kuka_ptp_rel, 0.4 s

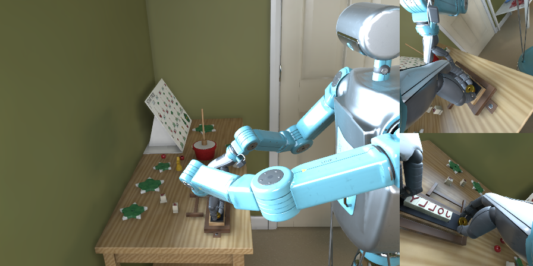R joints 33 26 -37 111 7 -92 55, 509 -192 49, 0 1 -100, 96 -27 0, 18, tips 15 29 124, 25 63 125, 7 62 125. L joints 79 8 -88 55 110 -62 -69, 510 -31 51, -1 0 -100, 27 96 0, 18, tips 16 -30 124, 24 -63 125, 6 -62 126. Torso joints 300. Base. Camera 434 915 729, 11 -92 -38, -99 -9 -7

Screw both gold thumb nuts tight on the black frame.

R: PTP_REL {A1 1.17, A2 -6.61, A3 -0.23, A4 -3.74, A5 -9.24, A6 -9.99, A7 10.44}
R: GRIP(3.1)
L: PTP_REL {A1 0.34, A2 -9.57, A3 2.40, A4 -18.29, A5 2.16, A6 -14.16, A7 -21.67}
L: GRIP(3.4)
